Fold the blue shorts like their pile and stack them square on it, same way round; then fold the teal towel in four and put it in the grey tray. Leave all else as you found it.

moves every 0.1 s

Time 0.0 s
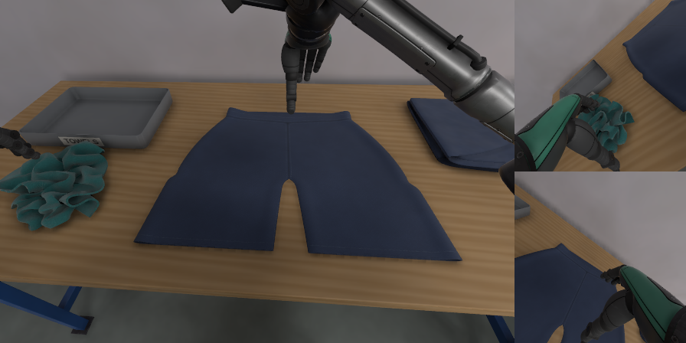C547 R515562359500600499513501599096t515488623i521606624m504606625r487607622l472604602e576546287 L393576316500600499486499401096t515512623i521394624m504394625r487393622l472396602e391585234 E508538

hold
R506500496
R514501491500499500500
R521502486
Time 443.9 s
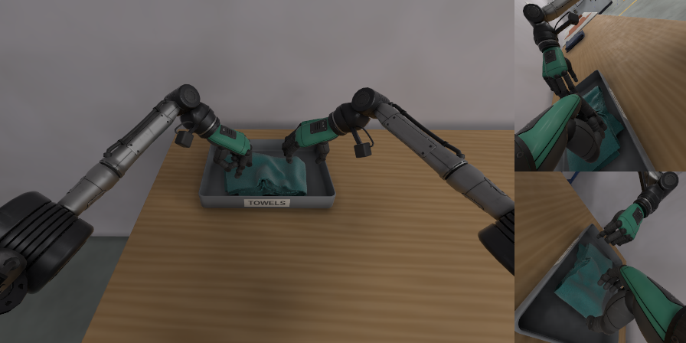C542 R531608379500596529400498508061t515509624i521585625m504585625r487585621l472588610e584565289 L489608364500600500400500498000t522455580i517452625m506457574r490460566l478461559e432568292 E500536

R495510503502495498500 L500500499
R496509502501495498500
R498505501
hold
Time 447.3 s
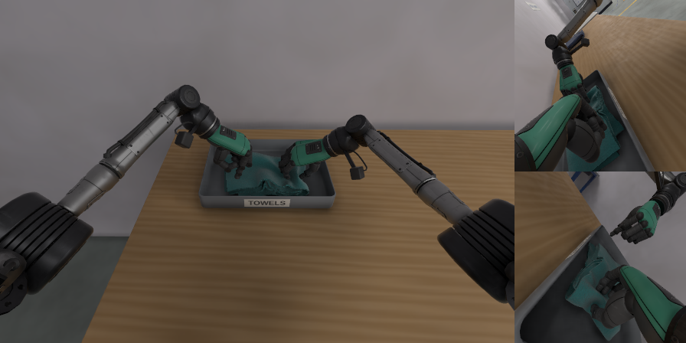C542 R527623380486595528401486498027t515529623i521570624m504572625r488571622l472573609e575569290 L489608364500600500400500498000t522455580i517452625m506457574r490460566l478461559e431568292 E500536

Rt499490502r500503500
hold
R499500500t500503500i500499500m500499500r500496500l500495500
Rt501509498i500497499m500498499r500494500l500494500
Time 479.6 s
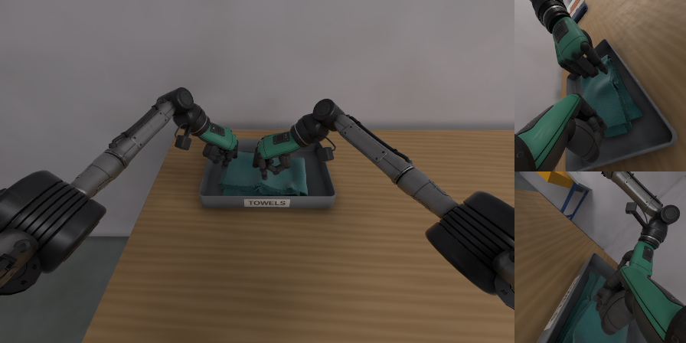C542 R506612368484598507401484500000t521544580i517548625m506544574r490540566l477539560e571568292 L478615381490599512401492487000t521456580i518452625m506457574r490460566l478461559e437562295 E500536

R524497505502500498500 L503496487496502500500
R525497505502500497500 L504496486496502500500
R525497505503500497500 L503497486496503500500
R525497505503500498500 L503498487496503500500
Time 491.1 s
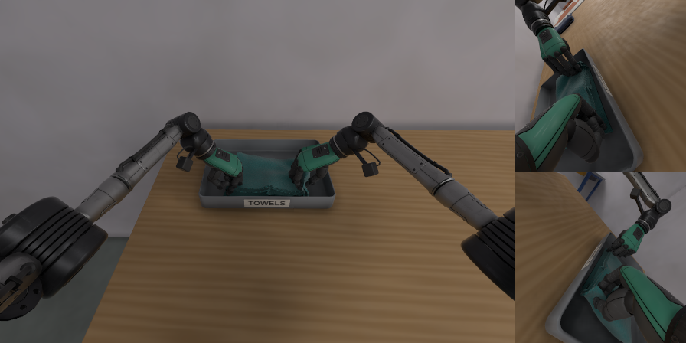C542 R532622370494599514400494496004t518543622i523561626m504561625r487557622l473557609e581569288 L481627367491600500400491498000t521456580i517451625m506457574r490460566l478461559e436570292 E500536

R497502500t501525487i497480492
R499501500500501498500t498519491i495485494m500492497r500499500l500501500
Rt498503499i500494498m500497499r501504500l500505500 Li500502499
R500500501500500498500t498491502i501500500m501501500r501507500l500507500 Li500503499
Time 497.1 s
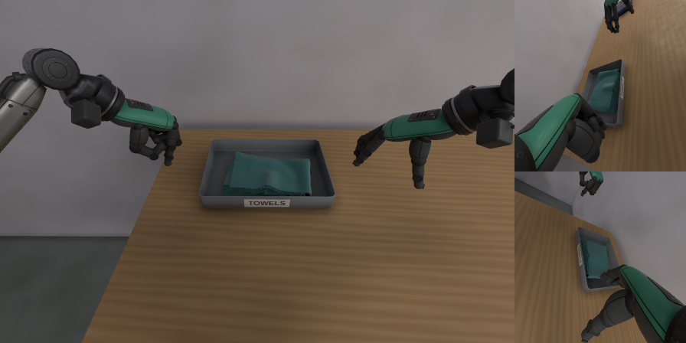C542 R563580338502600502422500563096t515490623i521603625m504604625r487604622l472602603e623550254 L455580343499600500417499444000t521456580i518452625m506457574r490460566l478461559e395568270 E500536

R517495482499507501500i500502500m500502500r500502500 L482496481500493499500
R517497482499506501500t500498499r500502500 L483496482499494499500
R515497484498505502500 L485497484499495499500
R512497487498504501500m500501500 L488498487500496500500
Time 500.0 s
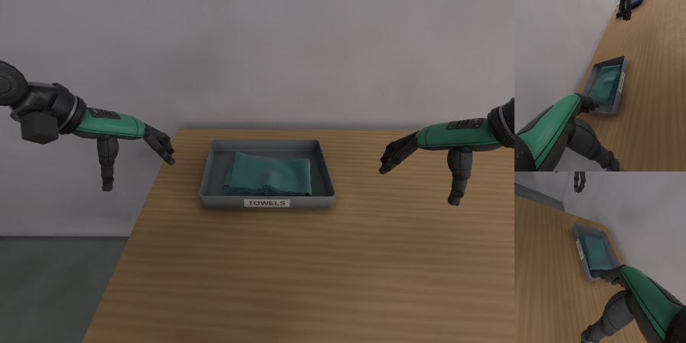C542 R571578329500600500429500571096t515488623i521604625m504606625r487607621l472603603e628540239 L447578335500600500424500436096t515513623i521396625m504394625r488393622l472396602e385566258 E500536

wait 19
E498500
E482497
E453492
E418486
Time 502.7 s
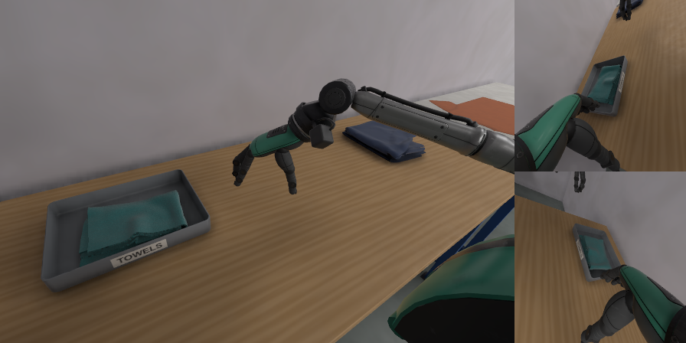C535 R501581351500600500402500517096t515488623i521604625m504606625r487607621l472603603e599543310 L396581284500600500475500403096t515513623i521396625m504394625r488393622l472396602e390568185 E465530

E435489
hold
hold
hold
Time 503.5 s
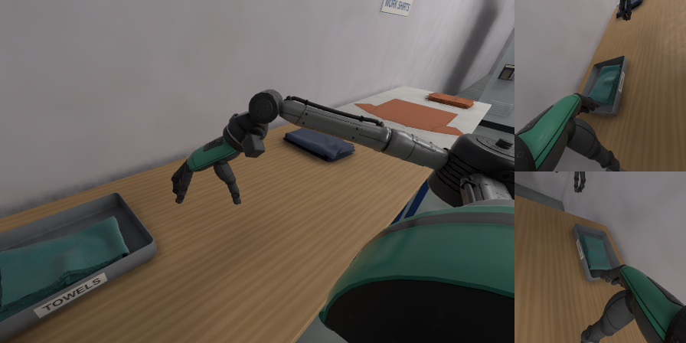C533 R481582349500600500400500501096t515488623i521604625m504606625r487607621l472603603e584544325 L388582265500600500491500400096t515513623i521396625m504394625r488393622l472396602e398569167 E455528

hold
hold
hold
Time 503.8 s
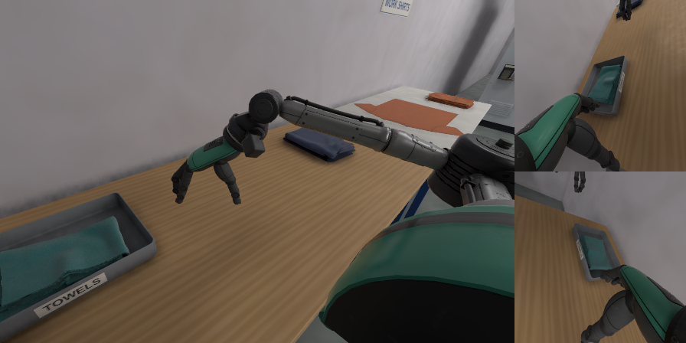C533 R481582349500600500400500501096t515488623i521604625m504606625r487607621l472603603e584544325 L388582265500600500491500400096t515513623i521396625m504394625r488393622l472396602e398569167 E455528

hold
hold
hold
hold
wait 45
done
